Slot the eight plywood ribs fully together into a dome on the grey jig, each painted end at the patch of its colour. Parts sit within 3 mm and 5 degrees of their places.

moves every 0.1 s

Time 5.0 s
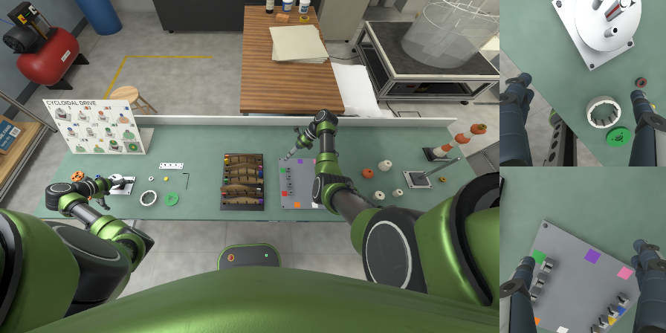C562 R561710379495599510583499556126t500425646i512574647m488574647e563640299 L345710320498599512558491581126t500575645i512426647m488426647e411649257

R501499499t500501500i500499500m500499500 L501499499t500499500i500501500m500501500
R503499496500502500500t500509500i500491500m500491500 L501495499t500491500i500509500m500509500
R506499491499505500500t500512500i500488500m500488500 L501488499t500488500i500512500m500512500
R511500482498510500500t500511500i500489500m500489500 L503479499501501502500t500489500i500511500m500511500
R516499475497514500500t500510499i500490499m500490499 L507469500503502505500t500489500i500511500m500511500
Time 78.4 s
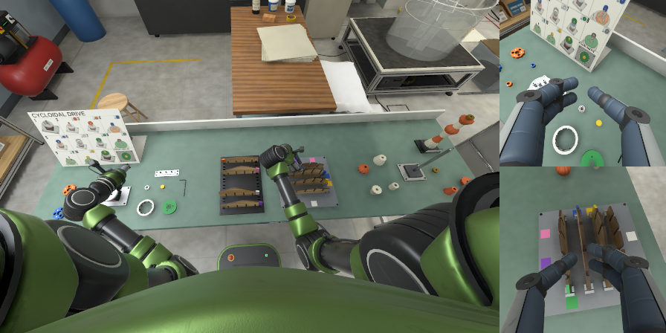C562 R558697353568573495499494400013t500484646i512515647m488514646e549656257 L366668330452564560578500562012t500515645i512486646m488486646e446657238

R413505504
R410507504
R409507504500499501500
R409508504
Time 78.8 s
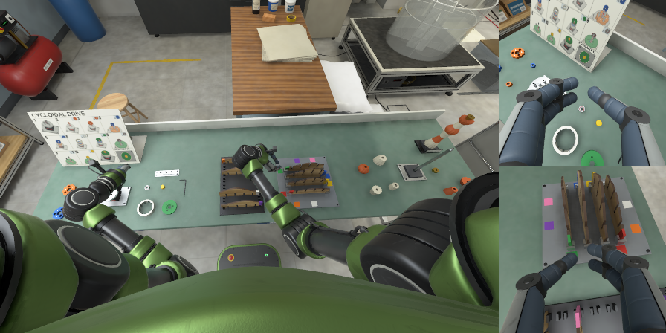C562 R527699354568573495500494400013t500484646i512515647m488514646e540653267 L366668330452564560578500562012t500515645i512486646m488486646e446656238

R409508504
R411508504501499501500
R417506504
R427505503
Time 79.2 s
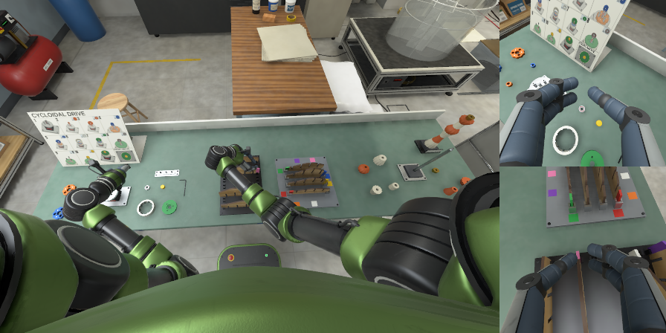C562 R500702356568573496501494400013t500484646i512515647m488514646e524646278 L366668330452564560578500562012t500515645i512486646m488486646e446656237

R443504502
R458503501
R475502500
hold
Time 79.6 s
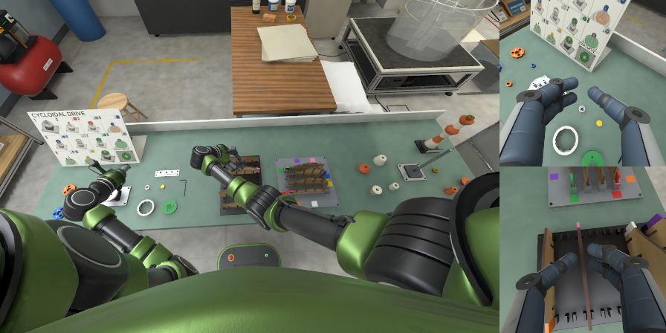C562 R488703357568573497501495400013t500484646i512515647m488514646e512638285 L366668330452564560578500562012t500515645i512486646m488486646e447656237

hold
hold
R501499499
hold
R501500499
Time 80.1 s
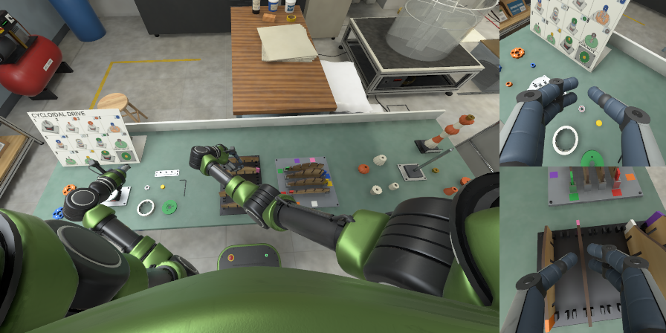C562 R486703357567574497501495400013t500484646i512515647m488514646e511637285 L366668330452564560578500562012t500515645i512486646m488486646e447656237

R501505499
R502512499500499501500
R502516499
R502518499t500505500i500495500m500496501
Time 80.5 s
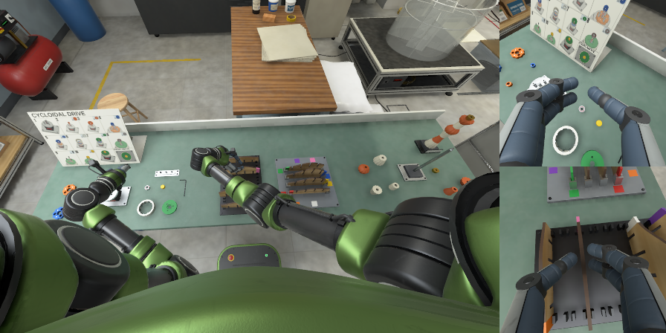C562 R486707357567574497502495400013t500484646i512515647m488514646e510636286 L366668330452564560578500562012t500515645i512486646m488486646e447656237

R501517499500500500500t500506500
R501514499t500506500i500495500m500495500
Rt500506500i500494500m500494500
Rt500501500i500499500m500494500
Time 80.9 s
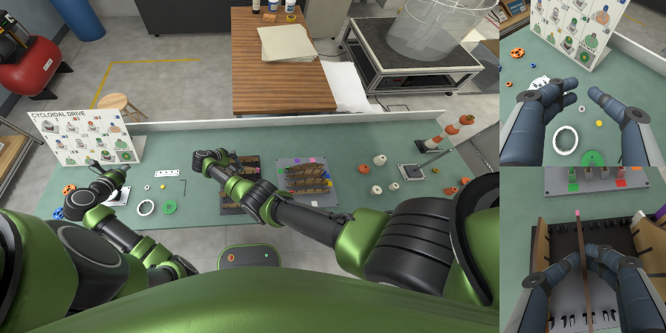C562 R486711357567574497501494400003t500490647i512510648m488510648e508634288 L366668330452564560578500562012t500515645i512486646m488486646e447656237

R501501499t500506497i500496498m500496498
Rt500514492i500489494m500489494
Rt500523487i500483492m500483491
Rt500523486i500481490m500481490
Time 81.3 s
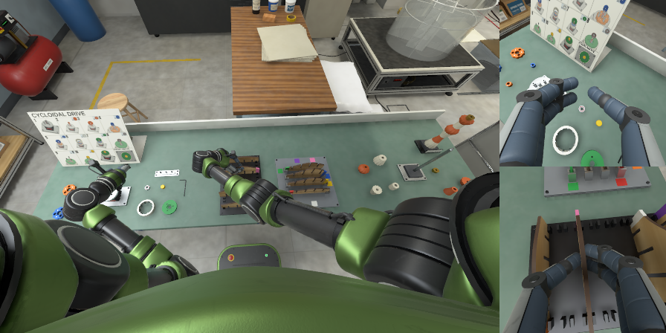C562 R486711357567574497502494400000t500492645i512509646m488509647e508634288 L366668330452564560578500562012t500515645i512486646m488486646e447656237

Rt500522487i500482491
Rt500522488
hold
hold
R502499499
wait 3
R502494499
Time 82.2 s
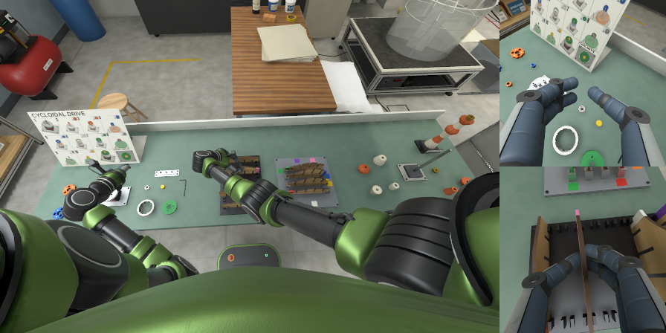C562 R486711357567574497501494400000t500492644i512509646m488509647e508634288 L366668330452564560578500562012t500515645i512486646m488486646e447656237

R501487499
R501478499
R501471499501500501500
R500465503503500502500
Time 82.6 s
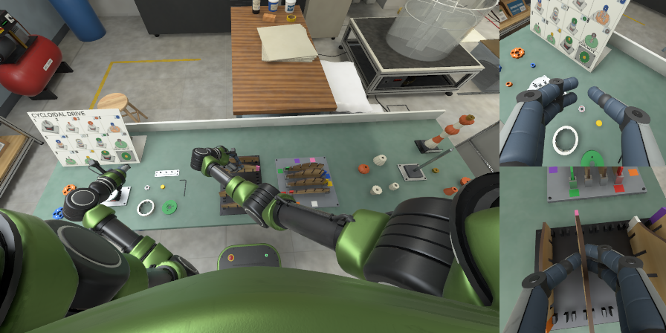C562 R486705357567574497502495400000t500492644i512509646m488509647e510636286 L366668330452564560578500562012t500515645i512486646m488486646e447656237

R499461510506499505500
R501460525511498508500
R505461540516496511500
R514462555520495511500
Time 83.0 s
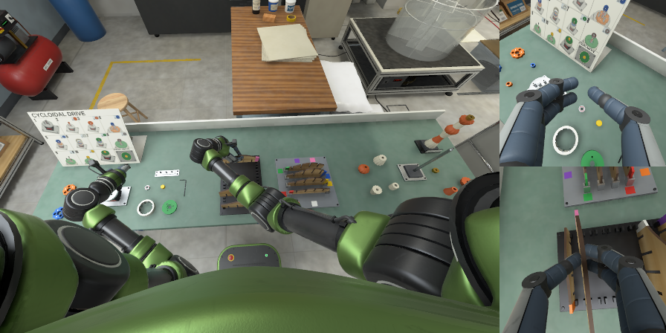C562 R486693366560580508504507400000t500492644i512509646m488509647e515640284 L366668330452564560578500562012t500515645i512486646m488486646e447656238

R523464565523493510500
R534465570524492508500
R542466570525490505500
R548465567525489503500
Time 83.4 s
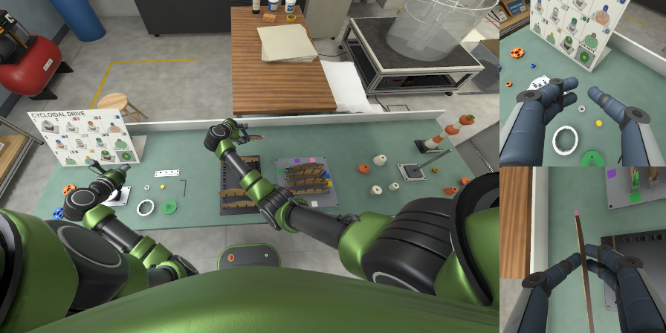C562 R496683388551580532510531406000t500492644i512509646m488509647e522642285 L366668330452564560578500562012t500515645i512486646m488486646e447656237

R552463563525489500500
R555459559525488498500
R557456554525487496500t500521489i500481491m500481490
R560454548525486494500
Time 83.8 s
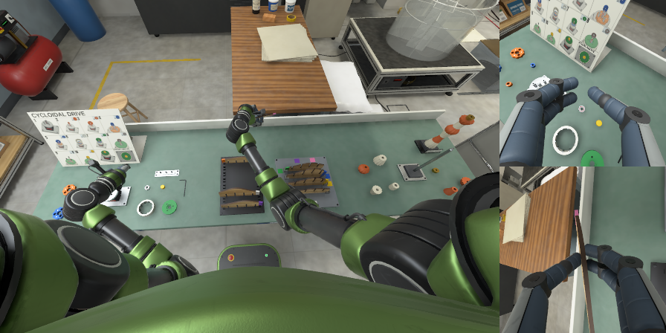C562 R512671407547567558522554419000t500492645i512509646m488509646e531645285 L366668329452564560578500562012t500515645i512486646m488486646e446656237

R562452541524485491500
R564450533523484488500
R566449526522483485500
R568451516521481482500
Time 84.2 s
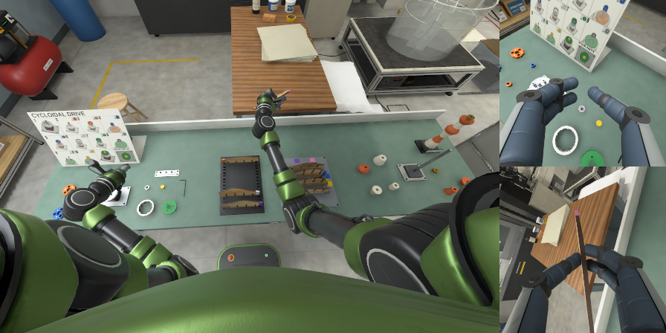C562 R531655419542545579542568439000t500492645i512509646m488509646e540649282 L366668329452564560578500562012t500515645i512486646m488486646e446656237

R570453506519479478500
R569462494515478474500
R567472482510477471500
R562488469503477469500
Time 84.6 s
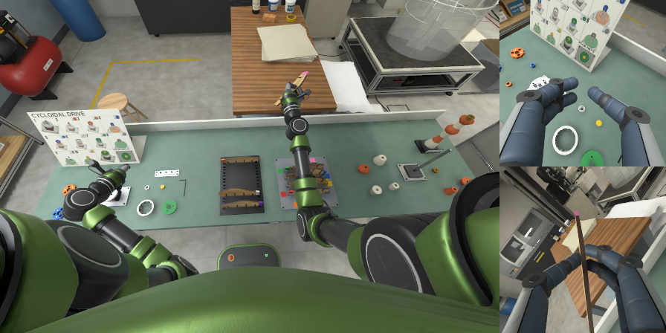C562 R549644419532523592567563460000t500492645i512509646m488509646e551652275 L366668329452564560578500562012t500515645i512486646m488486646e446656237

R558503459497477468500
R552519451492479470500
R547531447488480472500
R542539443484483476500
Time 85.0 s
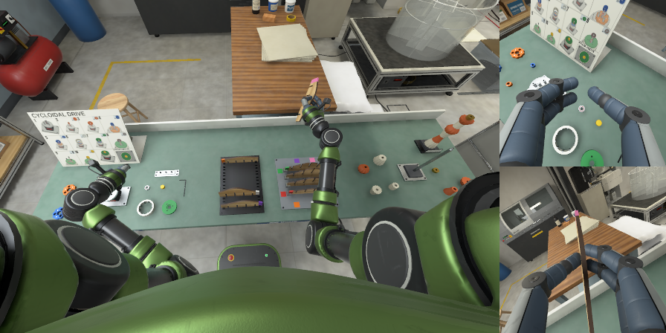C562 R568648404516521596592531478000t500492645i512509646m488509646e556655265 L366668330452564560578500562012t500515645i512486646m488486646e446656238

R538544441481485479500
R534547438479487482500
R532548436478488485500
R529548434477489488500
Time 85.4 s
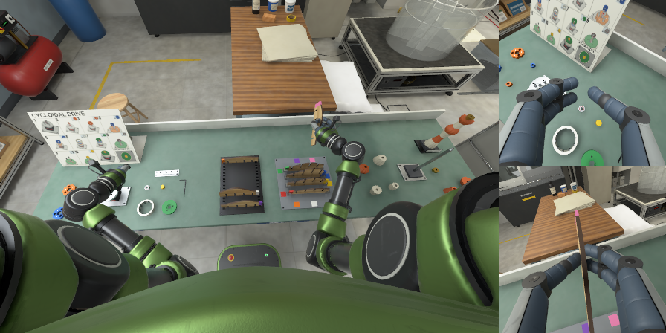C562 R577661388509537593598511487000t500492645i512509646m488509646e557656255 L366668330452564560578500562012t500515645i512486646m488486646e446656238

R526547432476490490500
R523545431476492492500
R520543430476493493500
R517537434478494495500
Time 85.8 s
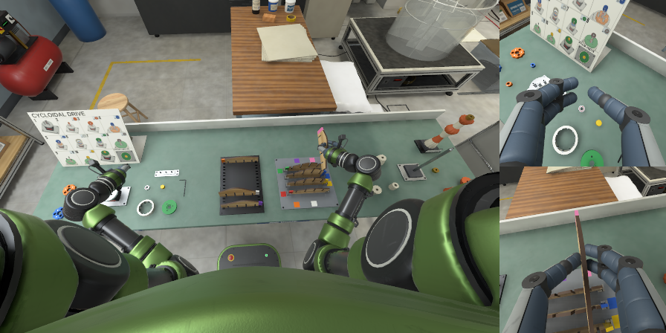C562 R586678364505560580600498496000t500492645i512509646m488509646e554657249 L366668330452564560578500562012t500515645i512486646m488486646e446656238

R513532440480495497500
R509524452484496498500
R505517464487497499500
R503510478
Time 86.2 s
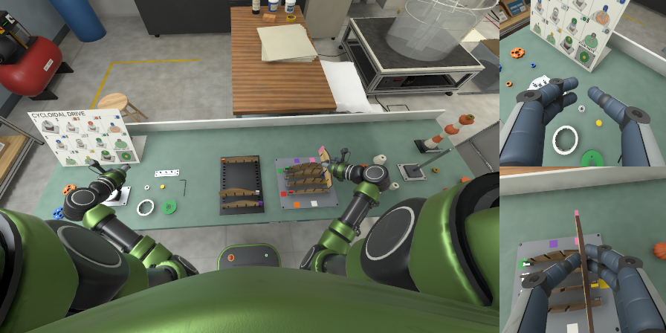C562 R589686350503573569600495501000t500492645i512509646m488509646e551657245 L366668330452564560578500562012t500515645i512486646m488486646e446657238

hold
hold
hold
hold
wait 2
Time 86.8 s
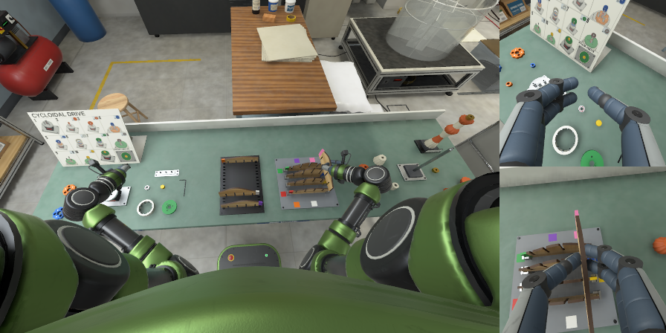C562 R589687348503574567600495501000t500492645i512509646m488509646e551657245 L366668330452564560578500562012t500515645i512486646m488486646e446657238

R499500499
hold
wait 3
R498504498500500498500t500520489i500481490m500480489
R496509497501501496500
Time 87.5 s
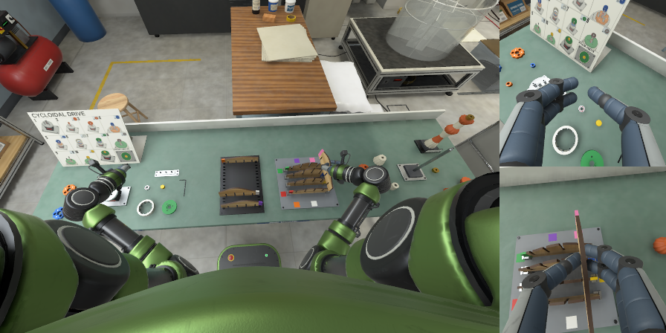C562 R588687348503574567600494501000t500492645i512509646m488508646e551657244 L366668330452564560578500562012t500515645i512486646m488486646e446657238

R496513497
R497516497
R499519498
R500521498
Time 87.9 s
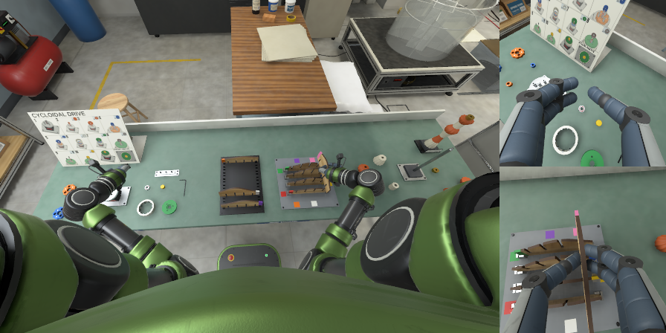C562 R588693347506574567600492500000t500492645i512509646m488508646e549656242 L366668330452564560578500562012t500515645i512486646m488486646e446657238

R500523499
R500523499
R500517499
hold
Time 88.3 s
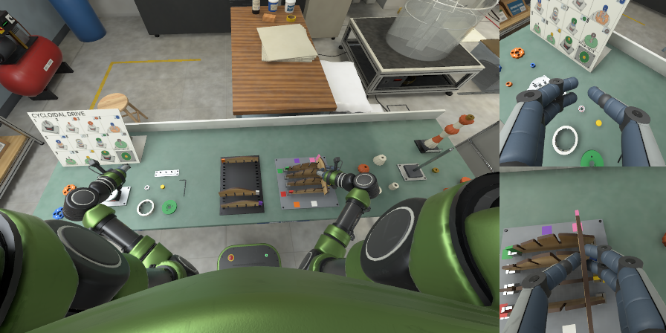C562 R588699347506574567600492500000t500492645i512509646m488508646e549656242 L366668330452564560578500562012t500515645i512486646m488486646e446656238

hold
hold
hold
R501501498
R501501498499500501500
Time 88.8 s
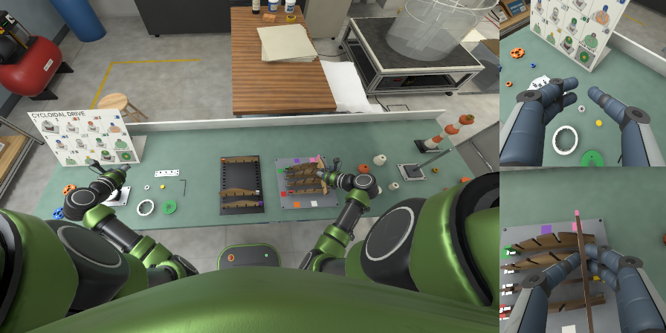C562 R588700347506574567600492500000t500492645i512509646m488508646e549656242 L366668330452564560578500562012t500515645i512486646m488486646e446657238

R502503498
R501504498
R500504498
hold
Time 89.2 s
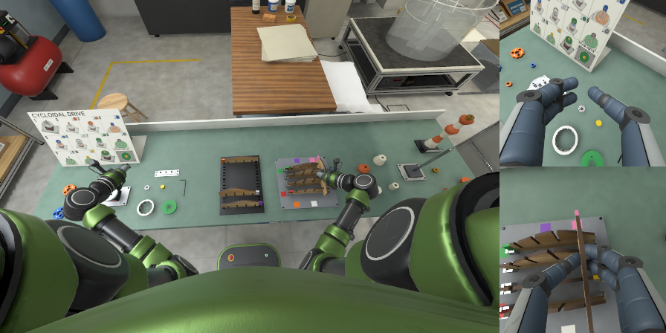C562 R588701347505574567600492500000t500492645i512509646m488508646e549656242 L366668330452564560578500562012t500515645i512486646m488486646e446656238

R499501499
R499501499
R499502499
R500503499
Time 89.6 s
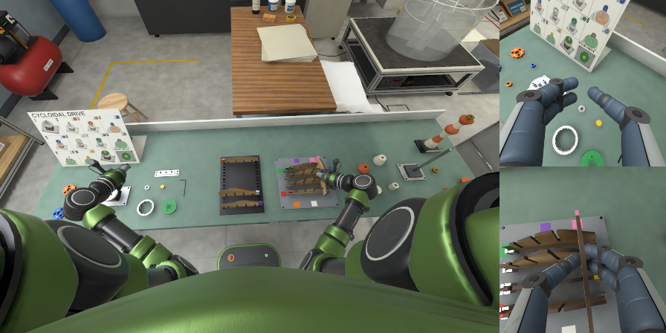C562 R588702347506574567600492500000t500492645i512509646m488508646e549656242 L366668330452564560578500562012t500515645i512486646m488486646e446657238

R500505499
R500506499
R500507498
R500507498
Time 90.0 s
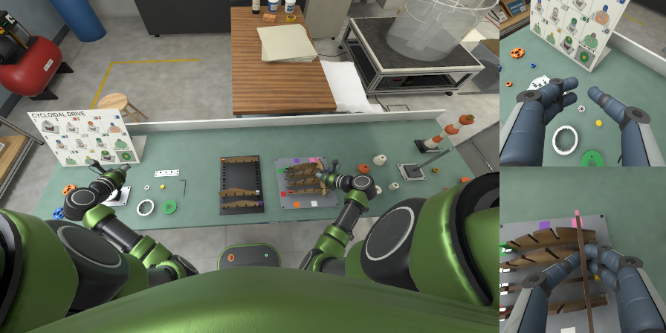C562 R588704347505574567600492500000t500492645i512509646m488508646e549656242 L366668330452564560578500562012t500515645i512486646m488486646e446657238

R500507498
R500508499
R500509499
R500510499
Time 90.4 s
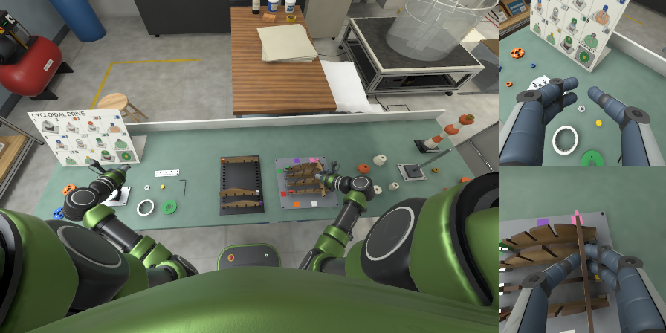C562 R588707347505574567600492500000t500492645i512509646m488508646e549656242 L366668330452564560578500562012t500515645i512486646m488486646e446657238

R500511499
R500511499
R500508498
Rt500520490
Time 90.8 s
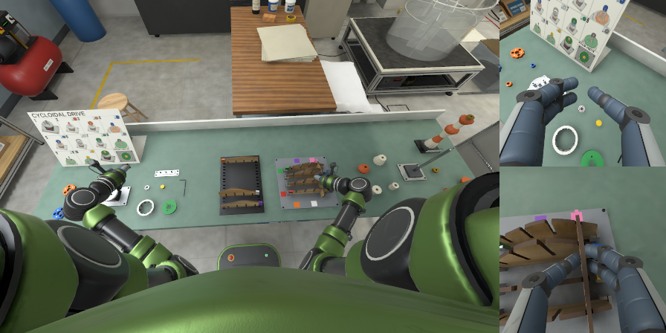C562 R588710347505574567600492500000t500492645i512509646m488508646e549656242 L366668330452564560578500562012t500515645i512486646m488486646e446657238

hold
R500501499
R500501499
R500501499500499500500
hold
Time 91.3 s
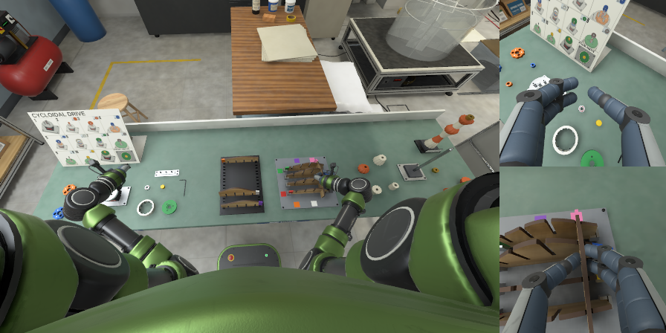C562 R588710347505574567600492501000t500492645i512509646m488508646e549656243 L366668330452564560578500562012t500515645i512486646m488486646e446657238

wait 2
Rt500515493i500485493m500485492
Rt500505498i500495498m500495498
Rt500499500i500501500m500501500
Rt500498500i500502500m500502500
Rt500497500i500503500m500503500
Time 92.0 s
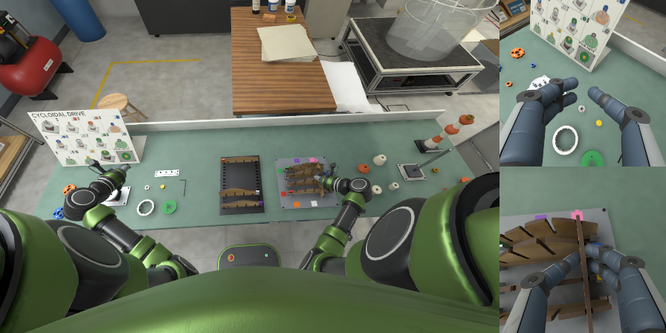C562 R588710347505574567600492501004t500489645i512511646m488511647e549656243 L366668330452564560578500562012t500515645i512486646m488486646e446656238

Rt500496500i500503500m500503500
Ri500503500
Rt500497500
Ri500501500
hold
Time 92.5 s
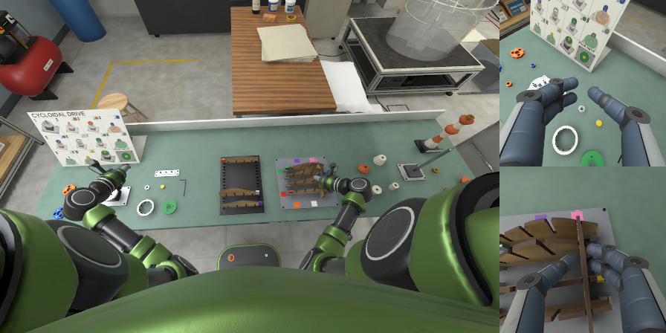C562 R588710347505574567600492501011t500486645i512513646m488513647e550656243 L366668330452564560578500562012t500515645i512486646m488486646e446657238

Ri500499500
hold
R500499499
R500494499
R500487499
R500478499
R499471499i500501500m500501500
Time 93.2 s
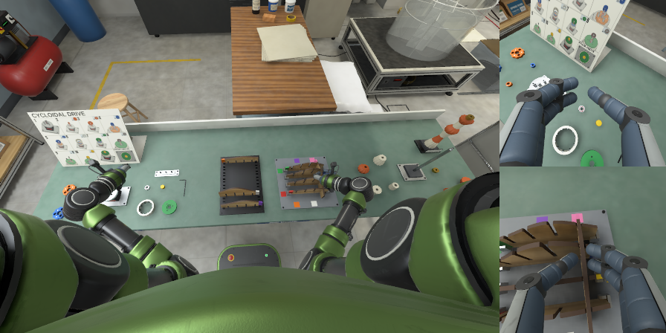C562 R588707347505574567600492501011t500485645i512513646m488513647e549656242 L366668330452564560578500562012t500515645i512486646m488486646e446656238

R496467501
R493468503t500499500
R491483503i500501500
R491501503
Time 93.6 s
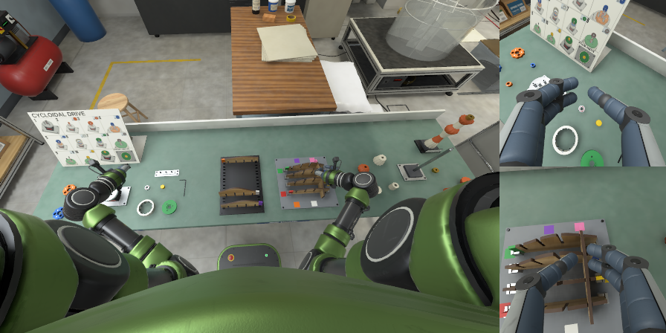C562 R586698348505574567600492501012t500485645i512514646m488514647e549656242 L366668330452564560578500562012t500515645i512486646m488486646e446657238

R493514502
R496519501
R498516500
R500512499
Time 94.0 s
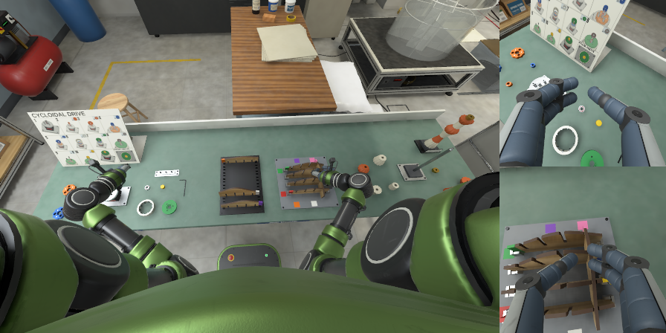C562 R584703348505574567600492501012t500486644i512514646m488514647e549656241 L366668330452564560578500562012t500515645i512486646m488486646e446657238

R500509499t500498501
R500507500
Rt500498501m500501500
hold
Rt500498502
Rm500501501
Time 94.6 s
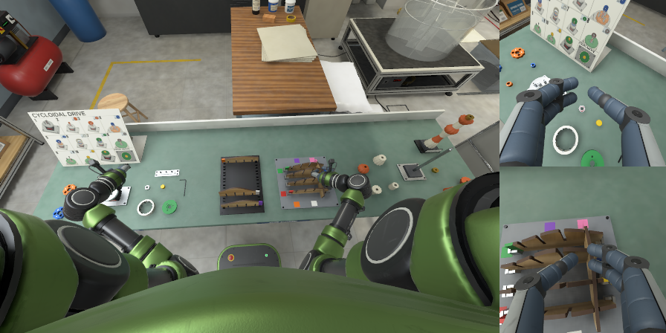C562 R584704349505574567600492501012t500485645i512514646m488514646e549656242 L366668330452564560578500562012t500515645i512486646m488486646e446657238

Rt500497502
Rm500502501
R501503501m500502502
R501497501t500496501
R499489501
R493478501500498501500m500503502
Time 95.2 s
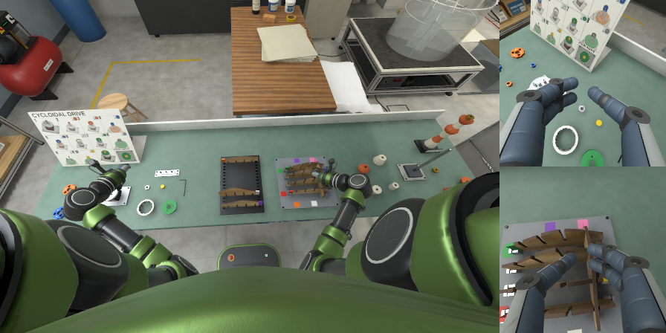C562 R584704348505574567600492501014t500484646i512514646m488515647e549656242 L366668330452564560578500562012t500515645i512486646m488486646e446657238

R482471501501494501500
R465472500502488501500m500500499
R447479499502482501500t500501500m500499499
R432486499502477501500t500502499
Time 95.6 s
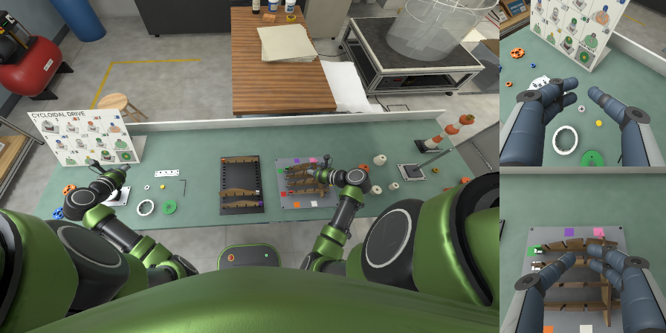C562 R573695349496573568599493514015t500482646i512514646m488515647e548656240 L366668330452564560578500562012t500515645i512486646m488486646e446657238

R422491500502474501500
R418494501502472501500
R416495501502471502500
R415496501502470502500
